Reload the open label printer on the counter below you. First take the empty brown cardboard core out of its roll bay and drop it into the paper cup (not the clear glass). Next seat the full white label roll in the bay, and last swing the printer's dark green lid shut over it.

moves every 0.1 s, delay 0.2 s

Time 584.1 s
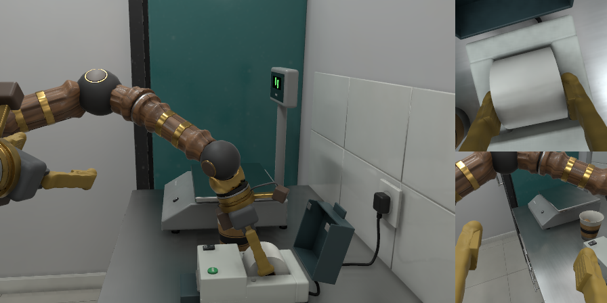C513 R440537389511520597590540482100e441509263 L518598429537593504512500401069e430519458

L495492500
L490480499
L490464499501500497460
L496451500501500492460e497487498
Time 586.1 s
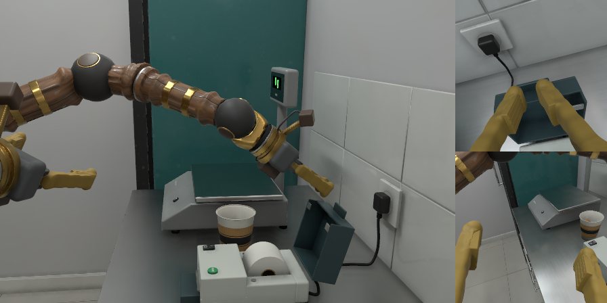C513 R440537389511520597590540482100e441509263 L548561433579561509512500401014e430511452

L495500499
hold
hold
L496500500
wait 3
L510504500500500497500
L524509502501500496500
L533514503501501495500
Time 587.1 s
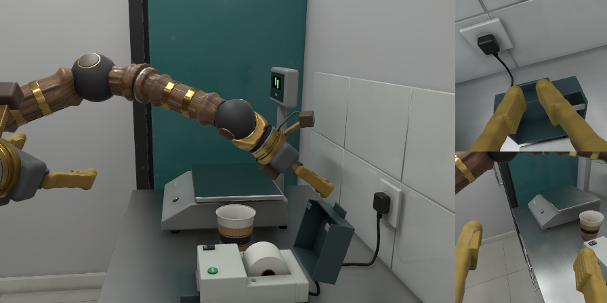C513 R440537389511520597590540482100e441509263 L548562433579561509512500401014e430511452

L531516502501501496500
L518517501
L504516500
L491509499500500500500
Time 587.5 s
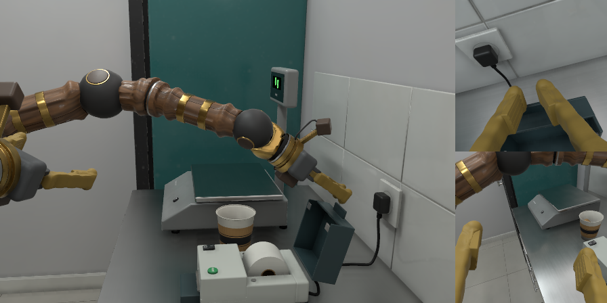C513 R440537389511520597590540481100e441509263 L558565434581558509511500401014e436520446

L482500498500499503500
L473493497499499508500
L467489496499500513500
L460489495498500517500
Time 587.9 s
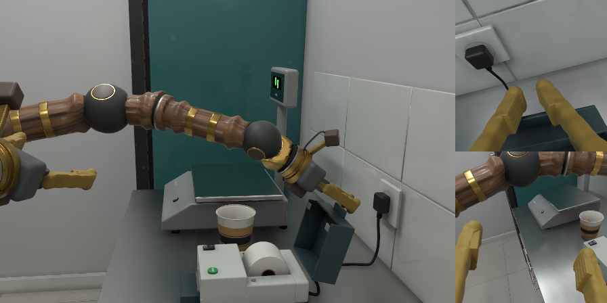C513 R440537389511520597590540482100e441509263 L560570435581558509511500401014e438524443

L456490494498500520500e500501497
L451493494498500521500e500501499
L447496494498500522500e500501500
L444501493498501522500e500501501
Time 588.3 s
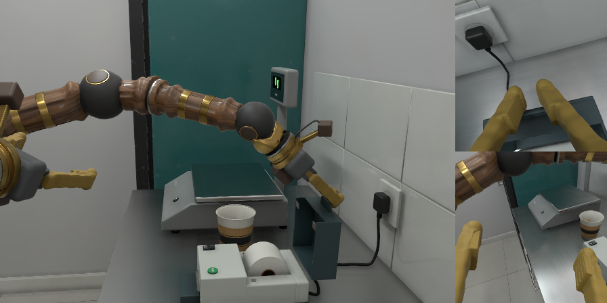C513 R440537389511520597590540482100e441509263 L551567434570571508512500401014e435518447

L443506493498501522500
L443513493498500522500
L445518494498500521500
L449524495499500516500
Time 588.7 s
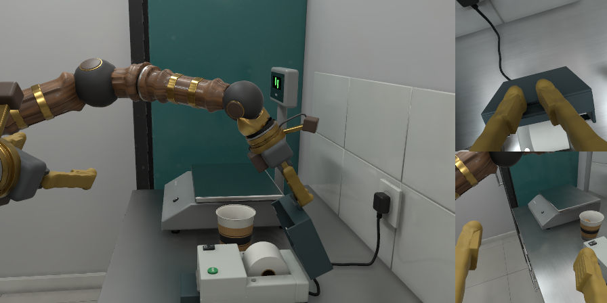C513 R440537389511520597590540482100e441509263 L535567432552585506511500401014e430513452

L454529496499500509500
L461531497e499513512
L467532498e501515510
L474529498e505517505
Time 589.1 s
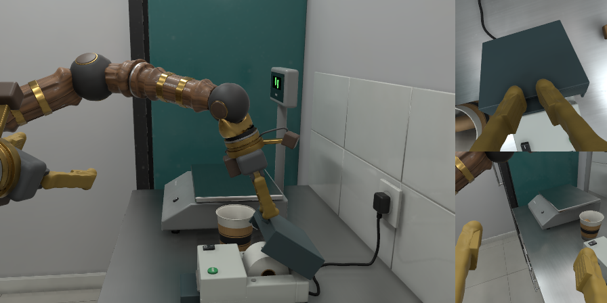C513 R440537389511520597590540482100e441509263 L519574430535593504511500401014e427511458

L480526498e507517501
L485521498
L488517499
L491512499
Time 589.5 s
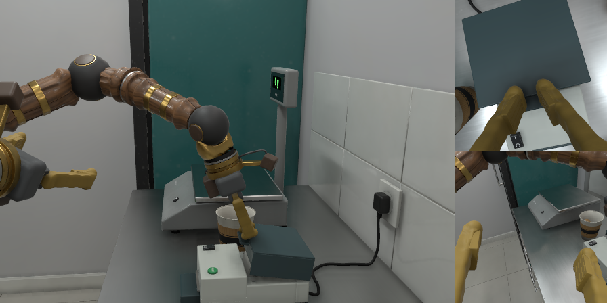C513 R440537389511520597590540482100e441509263 L511583429535594504511500401014e424512463

L494509499
hold
L496506500
hold
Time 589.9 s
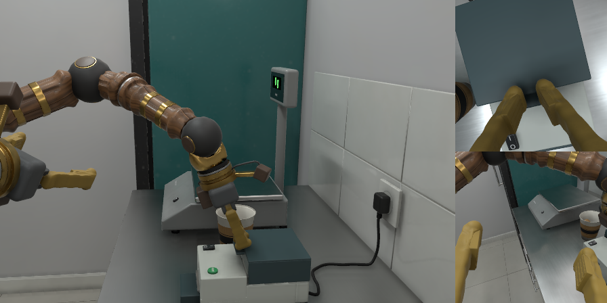C513 R440537389511520597590540482100e441509263 L509588429535594504511500401014e423513464

hold
hold
L491490499
L484475499500500501540
L475455498500500501540
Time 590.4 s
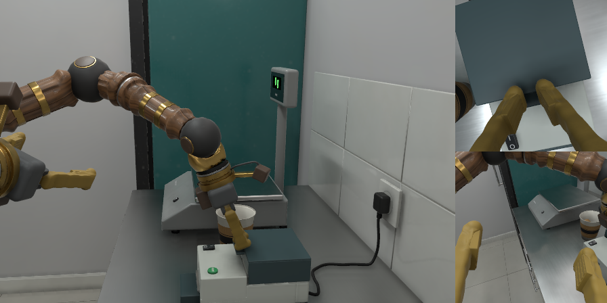C513 R440537389511520597590540482100e441509263 L508588428535593504511500401013e423513464

L466443496500500500540e485481506
L458440495500500500540
L455442495500499500540
L458450496500500501531
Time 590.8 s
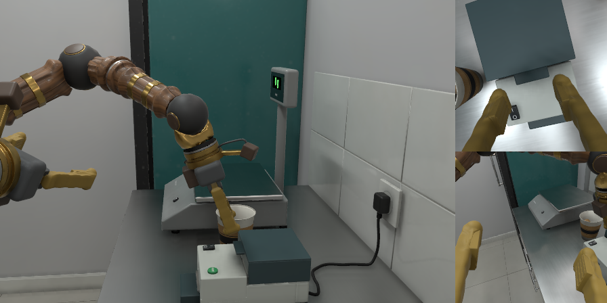C513 R440537389511520597590540482100e441509263 L501575428535594504511500401059e418507467

L464460496
L476474498500500501500
hold
hold
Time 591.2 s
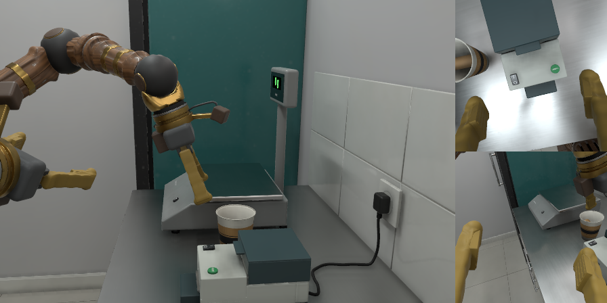C513 R440537389511520597590540482100e441509263 L489560426535594504511500401099e408499471

hold
hold
hold
hold
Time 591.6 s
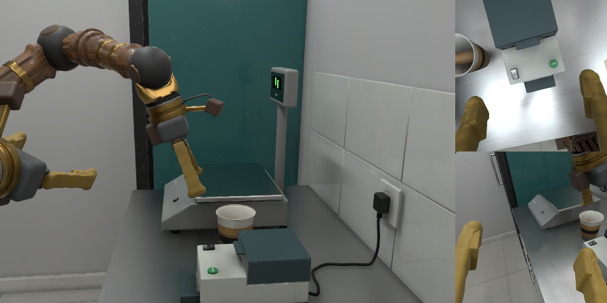C513 R440537389511520597590540482100e441509263 L487558426534594504512500401099e406497472

hold
hold
hold
hold
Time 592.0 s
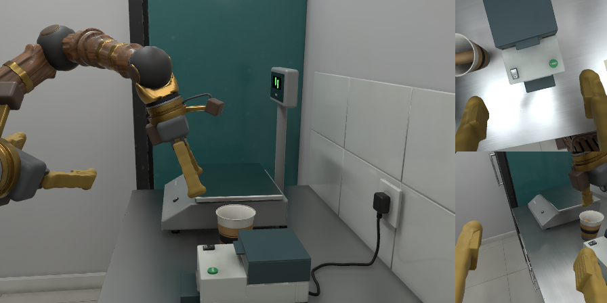C513 R440537389511520597590540482100e441509263 L487558426534594504512500401099e406497472

hold
hold
hold
hold
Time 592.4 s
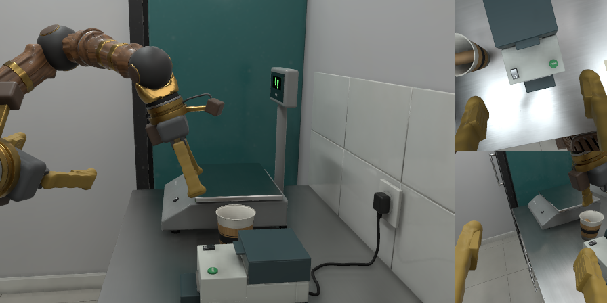C513 R440537389511520597590540482100e441509263 L487558426534594504512500401099e406497472

done
